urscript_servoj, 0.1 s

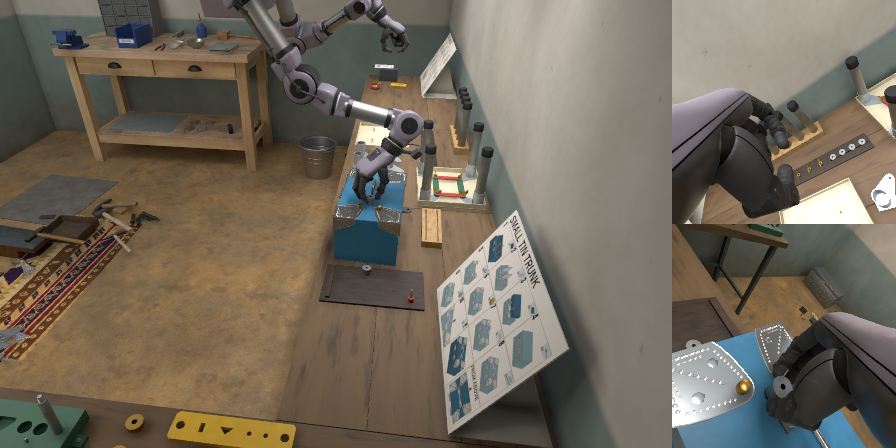R joints 27 1 50 -16 -111 151, 434 -354 974, -1 0 -100, -89 -45 1, 21, tips 14 27 124, 22 62 125, 5 63 126, -12 43 56, -28 40 51. L joints 0 27 128 18 -86 20, 461 359 1203, 5 0 -100, -100 -8 -5, 7, tips 15 -31 108, 22 -62 109, 5 -43 74, -11 -40 66, -27 -38 59. Torso joints 716. Base. Camera 493 -1489 1623, -12 83 -55, 99 14 0
servoj([0.4744, 0.0202, 0.8798, -0.2832, -1.9351, 2.6357]) # right
rq_move(200) # right
set_thumb([0.014, 0.027, 0.124]) # right
set_index([0.022, 0.062, 0.125]) # right
set_middle([0.005, 0.063, 0.126]) # right
set_ring([-0.012, 0.043, 0.056]) # right
set_little([-0.028, 0.040, 0.051]) # right
servoj([0.0013, 0.4747, 2.2254, 0.3106, -1.4937, 0.3519]) # left
rq_move(236) # left
set_thumb([0.015, -0.031, 0.108]) # left
set_index([0.022, -0.062, 0.109]) # left
set_middle([0.005, -0.043, 0.074]) # left
set_ring([-0.011, -0.040, 0.066]) # left
set_little([-0.027, -0.038, 0.059]) # left
set_torso([0.716])
set_base([0.000, 0.000, 0.0000])

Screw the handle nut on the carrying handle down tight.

servoj([0.4751, 0.0202, 0.8787, -0.2829, -1.9349, 2.6358]) # right
rq_move(182) # right
set_thumb([0.014, 0.024, 0.124]) # right
set_index([0.022, 0.066, 0.125]) # right
set_middle([0.005, 0.067, 0.125]) # right
set_ring([-0.012, 0.042, 0.056]) # right
set_little([-0.027, 0.040, 0.051]) # right
rq_move(235) # left
set_index([0.022, -0.063, 0.109]) # left
set_middle([0.005, -0.044, 0.074]) # left
set_ring([-0.011, -0.040, 0.065]) # left
set_little([-0.027, -0.038, 0.060]) # left
